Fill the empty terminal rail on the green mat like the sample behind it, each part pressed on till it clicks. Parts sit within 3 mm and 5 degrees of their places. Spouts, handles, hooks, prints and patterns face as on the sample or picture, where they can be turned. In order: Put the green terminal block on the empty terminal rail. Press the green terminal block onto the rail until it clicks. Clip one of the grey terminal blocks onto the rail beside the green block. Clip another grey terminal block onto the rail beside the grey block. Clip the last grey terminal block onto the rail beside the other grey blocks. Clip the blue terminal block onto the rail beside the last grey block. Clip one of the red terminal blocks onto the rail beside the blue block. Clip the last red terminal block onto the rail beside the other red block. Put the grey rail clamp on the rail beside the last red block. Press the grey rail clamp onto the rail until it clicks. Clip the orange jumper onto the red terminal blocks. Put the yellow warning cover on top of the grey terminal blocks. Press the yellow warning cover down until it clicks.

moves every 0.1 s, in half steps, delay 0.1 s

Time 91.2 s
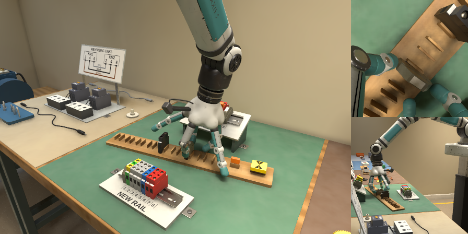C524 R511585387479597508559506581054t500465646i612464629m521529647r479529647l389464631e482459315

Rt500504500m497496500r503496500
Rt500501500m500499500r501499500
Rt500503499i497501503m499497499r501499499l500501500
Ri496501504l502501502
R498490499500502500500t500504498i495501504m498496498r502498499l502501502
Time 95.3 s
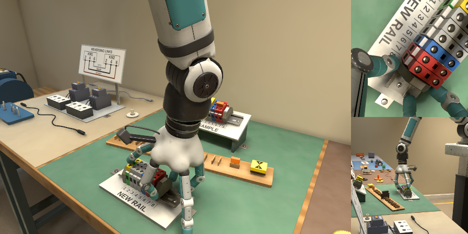C524 R495584347482598513578506562048t500467647i602467638m520528647r483524645l398467638e478433301

hold
Rm499499500
R500496497
R500480497
R501464498
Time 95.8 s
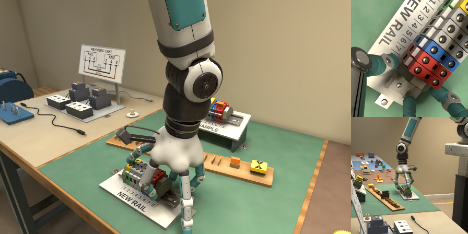C524 R495584347482598513578506562051t500466647i602467638m520529647r481525645l398467638e478433300

R504450505i505499497r499502501l495498496
R509446511500498497500i507498495m501500500l492498494
R518462523496498495500i507498494r498502501l493498494
R523486531495498494500i506498495l494498496
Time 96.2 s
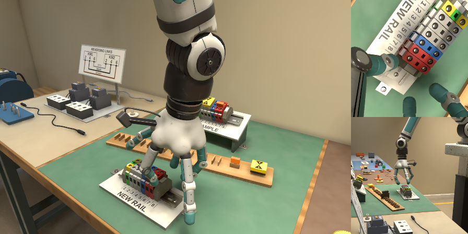C524 R496575348483598513578505562052t500466647i605466635m520528647r481526646l394466635e475427297

R519510525496498492500i505498496r499501500
R511524515497498493500i503499498l497499498
R504518505i501499499r500501500
hold
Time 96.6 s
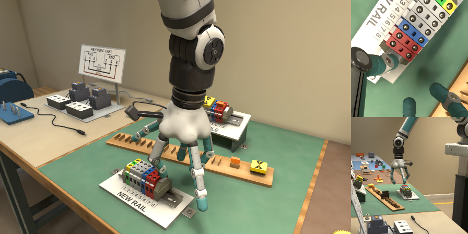C524 R500577354488599509577504564053t500466647i612463629m521528647r480528646l387463629e475431300

hold
hold
R501498498
hold
R502498497
